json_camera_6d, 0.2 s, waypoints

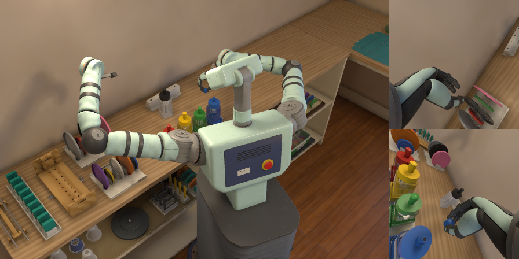R 50 -190 1933, -1 73 68, -98 -15 15, 10, tips 13 27 104, 20 49 105, 6 49 105. L -407 -152 1666, 0 73 68, 49 59 -64, 16, tips 13 -25 104, 20 -54 105, 5 -54 105. Base. Camera 1361, 0 -73 -68
{"right": {"position": [0.050, -0.190, 1.933], "rotation": [-0.212, 0.668, -0.713, -0.977, -0.151, 0.149], "gripper": 0.010, "thumb": [0.013, 0.027, 0.104], "index": [0.020, 0.049, 0.105], "middle": [0.006, 0.049, 0.105]}, "left": {"position": [-0.407, -0.152, 1.666], "rotation": [0.873, -0.334, 0.356, 0.488, 0.593, -0.640], "gripper": 0.016, "thumb": [0.013, -0.025, 0.104], "index": [0.020, -0.054, 0.105], "middle": [0.005, -0.054, 0.105]}, "base": [0.000, 0.000, 0.000]}

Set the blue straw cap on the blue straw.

{"right": {"position": [0.075, -0.186, 1.907], "rotation": [-0.161, 0.668, -0.726, -0.987, -0.116, 0.112], "gripper": 0.000, "thumb": [0.014, 0.042, 0.099], "index": [0.018, 0.042, 0.102], "middle": [0.005, 0.042, 0.101]}, "left": {"position": [-0.407, -0.152, 1.666], "rotation": [0.873, -0.334, 0.357, 0.489, 0.593, -0.640], "gripper": 0.016, "thumb": [0.013, -0.025, 0.104], "index": [0.020, -0.054, 0.105], "middle": [0.005, -0.054, 0.105]}, "base": [0.000, 0.000, 0.000]}
